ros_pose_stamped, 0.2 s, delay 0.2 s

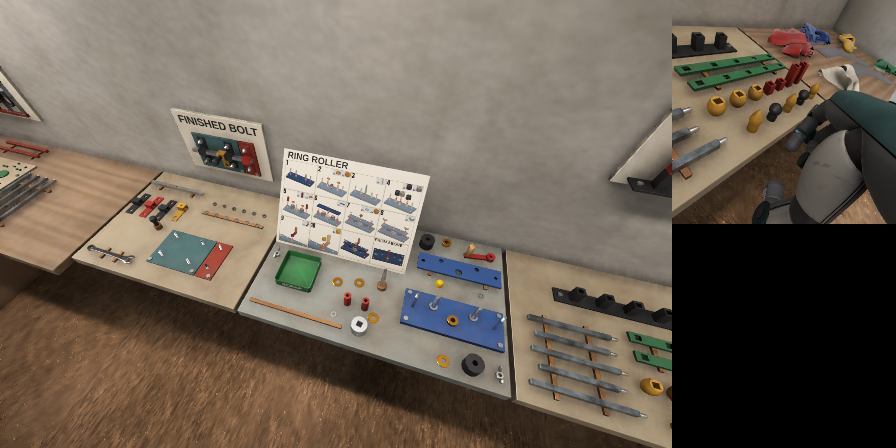R 522 17 130, 15 25 -96, 93 -36 5, 21, tips 17 22 107, 17 72 108, 6 44 74. Base. Head 66 49. Camera -28 244 773, 27 60 -76, 91 -41 0
pose: {position: {x: 0.5216, y: 0.0171, z: 0.1302}, orientation: {x: -0.814, y: -0.562, z: -0.136, w: 0.061}}
gripper: {position: 0.0211}
thumb: {thumb_x: 0.0171, thumb_y: 0.0216, thumb_z: 0.1067}
index: {index_x: 0.0168, index_y: 0.0717, index_z: 0.1077}
middle: {middle_x: 0.0062, middle_y: 0.0437, middle_z: 0.0740}
base: {forward: 0.0000, left: 0.0000, turn_left: 0.000}
head: {pan: 1.150, tilt: 0.856}

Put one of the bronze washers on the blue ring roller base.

pose: {position: {x: 0.4779, y: 0.1173, z: 0.1169}, orientation: {x: -0.739, y: -0.658, z: -0.123, w: 0.072}}
thumb: {thumb_x: 0.0171, thumb_y: 0.0214, thumb_z: 0.1067}
index: {index_x: 0.0164, index_y: 0.0710, index_z: 0.1078}
middle: {middle_x: 0.0062, middle_y: 0.0433, middle_z: 0.0734}
base: {forward: -0.0001, left: 0.0000, turn_left: 0.000}
head: {pan: 1.148, tilt: 0.856}
